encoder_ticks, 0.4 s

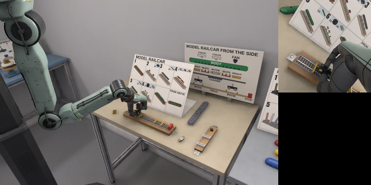R joints 28 -11 121 23 -80 -37, 456 -92 36, 0 0 -100, 98 20 0, 12, tips 22 35 129, 24 76 131, 8 54 76, -14 52 68. Torso joints 728. Base. Camera -63 -879 723, 49 71 -51, 78 -62 -12
2362,1922,3423,2306,1133,1629,12,22,35,129,24,76,131,8,54,76,-14,52,68,728,0,0,2048

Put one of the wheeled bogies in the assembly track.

2352,1919,3423,2297,1141,1636,0,22,37,127,24,71,129,8,54,76,-14,52,68,728,0,0,2048
